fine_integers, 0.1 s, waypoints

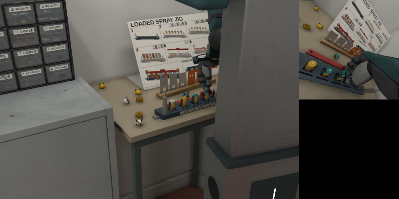R 356 -49 75, -2 -7 -100, 99 -10 -1, 18, tips 16 31 124, 24 65 125, 6 63 125. Base. Camera -693 450 551, 88 -23 -42, -27 -96 -2
35565,-4865,7480,22992,20765,-927,1753,1559,3134,12407,2383,6463,12486,623,6311,12491,0,0,0

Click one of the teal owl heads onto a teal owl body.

35529,-4770,6976,21270,21728,-1770,255,1673,4754,11924,2220,5467,12186,583,5489,12191,3,0,-1
